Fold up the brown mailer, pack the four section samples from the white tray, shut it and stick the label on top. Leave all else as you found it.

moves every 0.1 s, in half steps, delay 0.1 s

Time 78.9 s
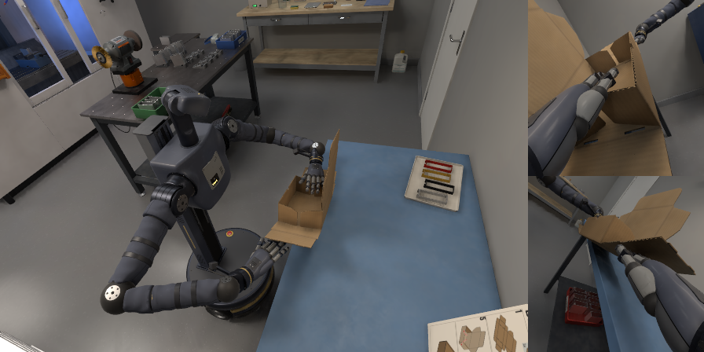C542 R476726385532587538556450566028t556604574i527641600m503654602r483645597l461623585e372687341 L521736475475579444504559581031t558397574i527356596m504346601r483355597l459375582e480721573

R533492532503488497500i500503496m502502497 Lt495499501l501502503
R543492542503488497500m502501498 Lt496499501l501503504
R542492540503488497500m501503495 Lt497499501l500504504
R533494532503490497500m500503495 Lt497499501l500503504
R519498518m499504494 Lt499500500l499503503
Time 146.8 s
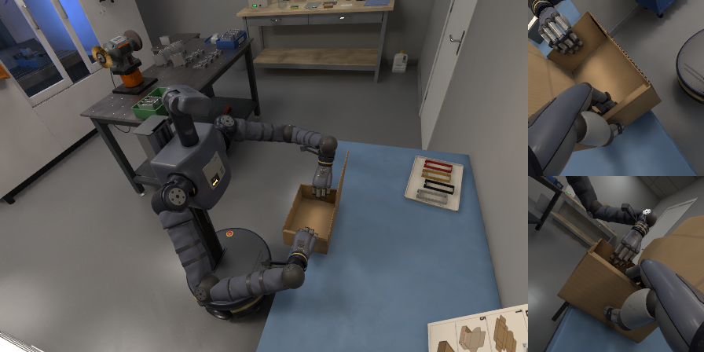C542 R509729405518583554526444579020t515529625i521564624m504565624r487566621l472571610e423726363 L532728467507599513540485590004t515455623i521436624m504436623r487437621l473434609e507703546

Rt500515496i500495499
Rt500516495
Rt500505499i500503501m500497501r500497501l500499499
R500498500501500499500t500502500i500504501
R501498499t500501500m500500501r500496501
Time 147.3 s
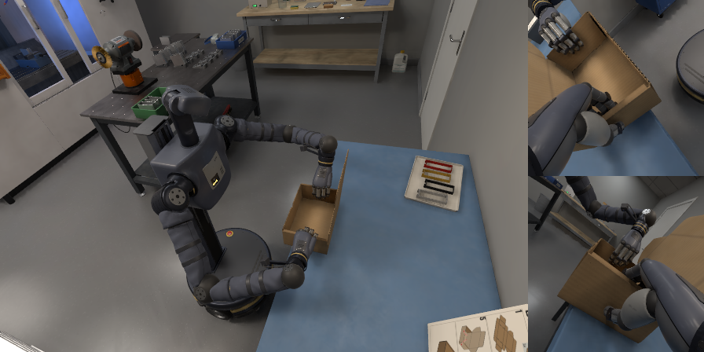C542 R508729405518583554526443578021t515529625i521565625m504564625r487565621l472570609e423727363 L532728467507599513540485590004t515455623i521436624m504436623r487437621l473434609e507703546

Rt500509498i500497500r500499500
R503500500t501518494i500492498m500498498r500497499
R503500500501498501500t502526491i500488497m500495497r500495498l500499500
Rt502524492i500491497
R501502501501500499500l500498500
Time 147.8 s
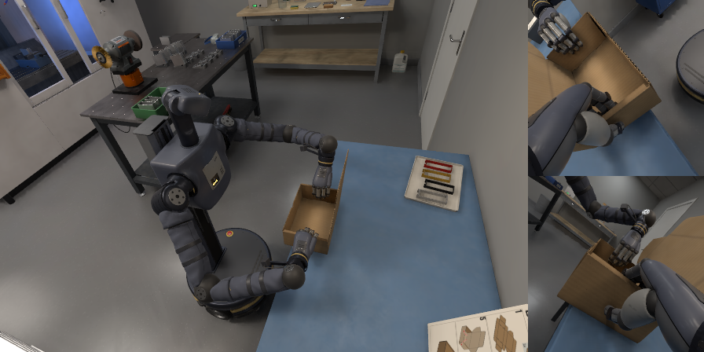C542 R509729405517582554525443578016t515531624i521562624m504562624r487562621l472570609e424726363 L532728467507599513540485590004t515455623i521436624m504436623r487438621l473434609e507703546

R500504500m500499500
R500506500t502522492l500497500
R500510500
R501514501
R501518501m501498499
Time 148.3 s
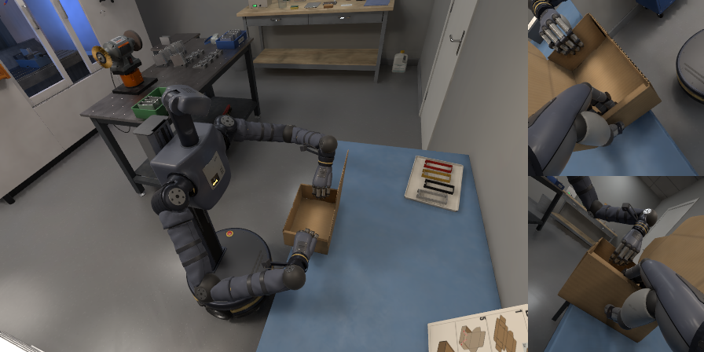C542 R509730405518582554525443579014t516533624i521562624m504561624r487561621l472570609e423727363 L532728467507599513540485590004t515455623i521436624m504436623r487438621l473434609e507703546

R500522503
R500526503
R500526503
R500528503i500492499l501498500
hold
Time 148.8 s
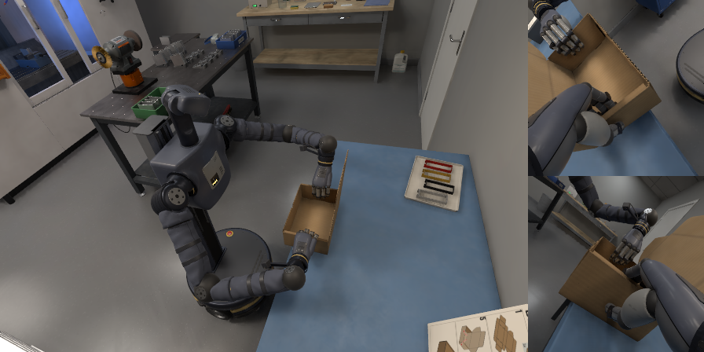C542 R509730404518583553524444579013t516534623i521563624m505561623r487561621l472571609e423727363 L532728467507599513540485590004t515455623i521436624m504436623r487438621l473434609e507703546

Lt504470483i499516494m500504499r501504499l500501500
Ri499490498l500498500
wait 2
R500522500499500504500t502523491i500487497
R500518497492500506500t504532484i500482494m500495498r501497499
R499516496487502507500t504533484i500482494m500494498
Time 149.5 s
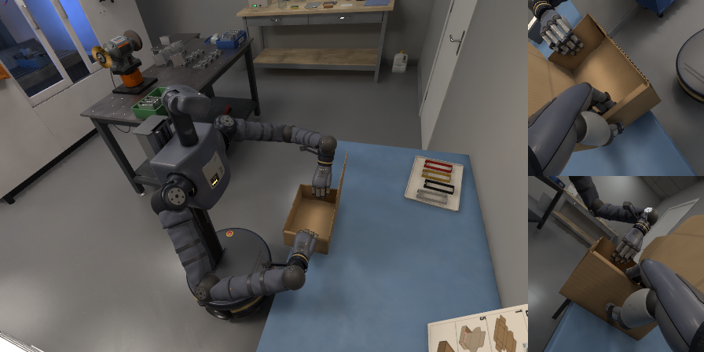C542 R509730404517584551525446581012t516536623i521564624m505561623r487561621l472572609e424726362 L532728467507599513540485590004t515455623i521436624m504436623r488438621l473435609e507703546

R497514494487502507500i499484495r501496499l500497500
R497512492489500506500m500493497r500495498e498488487
R497514492490500507500
R497514492492500506500t504526486m500491496r500493498l501497500
R497516492492500506500
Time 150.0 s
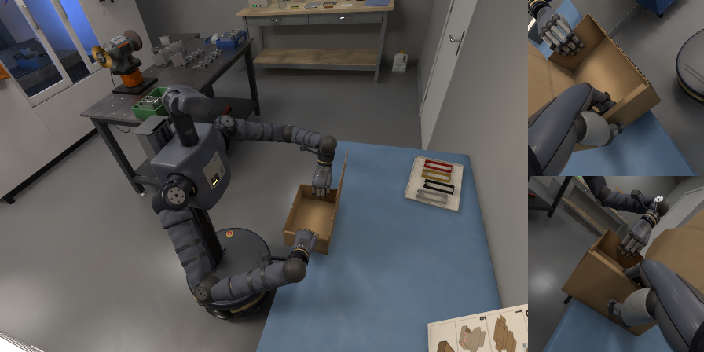C542 R508730403513590541527457586006t516541622i521562624m504562624r487562621l472571609e425722360 L532728467507599513541485590004t515455623i521436624m504436623r488437621l473435609e507703546

R496516490493502504500t504526487i500482494m500489496
R496516490494502503500
R497518492t503525487r501492497l499498500 L501506501503500500500
R497520492 Lt503472484i500518494r500505498l500499500
R497522492
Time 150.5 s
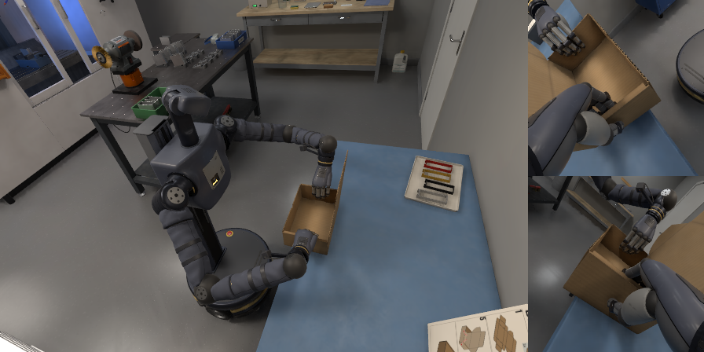C542 R508731403511593536528462588004t516543622i522562624m504561624r487562621l473569609e426721359 L532728467507599513541485590004t515454622i521435624m504435624r488437621l473435609e507703546

R497524492t504527485m501492497r501495499l500498500
hold
R497524492
hold
Li499517494l500501500
